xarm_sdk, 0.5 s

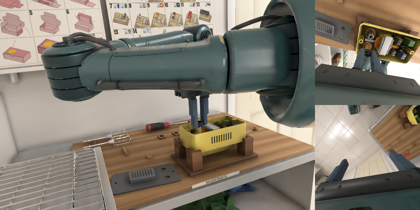R 416 -27 1236, 0 0 -100, 0 100 0, 110. L 279 346 1023, 0 0 -100, 49 -87 0, 18. Base. Camera -270 352 1213, 95 18 -25, 16 -98 -9
right.set_servo_cartesian([415.5, -26.9, 1236.2, 180.0, 0.0, -180.0])
right.set_gripper_position(850)
left.set_servo_cartesian([279.0, 346.2, 1022.6, 179.9, 0.0, 29.5])
left.set_gripper_position(135)
base.move(0.0, 0.0, 0.0)

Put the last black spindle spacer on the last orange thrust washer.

right.set_servo_cartesian([415.6, -26.8, 1236.2, 180.0, 0.0, -180.0])
left.set_servo_cartesian([278.5, 347.2, 1011.2, 179.9, 0.0, 29.5])
left.set_gripper_position(0)
base.move(0.1, 0.0, 0.0)
